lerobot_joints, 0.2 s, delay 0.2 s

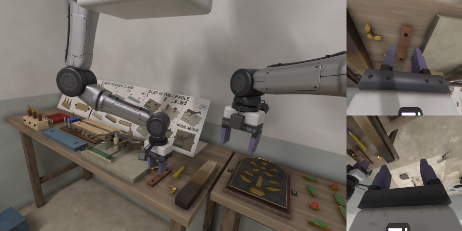R joints -34 52 -34 136 14 -78 68, 108 -264 240, 0 0 -100, -21 -98 0, 70. L joints -11 12 -66 89 -5 -73 64, 90 5 65, 0 0 -100, 6 100 0, 39. Torso joints 650. Base. Camera -399 -341 467, 82 48 -31, 52 -85 6
{"right_j1.pos": -33.6, "right_j2.pos": 52.0, "right_j3.pos": -34.4, "right_j4.pos": 135.9, "right_j5.pos": 13.7, "right_j6.pos": -78.0, "right_j7.pos": 67.5, "right_grip.pos": 74, "left_j1.pos": -11.3, "left_j2.pos": 12.3, "left_j3.pos": -65.9, "left_j4.pos": 89.0, "left_j5.pos": -5.4, "left_j6.pos": -73.3, "left_j7.pos": 64.4, "left_grip.pos": 41, "t1.pos": 650.3, "forward.pos": 0.0, "left.pos": 0.0, "turn_left.pos": 0.0}

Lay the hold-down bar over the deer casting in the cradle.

{"right_j1.pos": -33.6, "right_j2.pos": 52.0, "right_j3.pos": -34.3, "right_j4.pos": 135.9, "right_j5.pos": 13.7, "right_j6.pos": -77.9, "right_j7.pos": 67.5, "right_grip.pos": 74, "left_j1.pos": -11.3, "left_j2.pos": 11.9, "left_j3.pos": -65.9, "left_j4.pos": 88.5, "left_j5.pos": -5.5, "left_j6.pos": -73.3, "left_j7.pos": 64.6, "left_grip.pos": 41, "t1.pos": 650.2, "forward.pos": 0.0, "left.pos": 0.0, "turn_left.pos": 0.0}
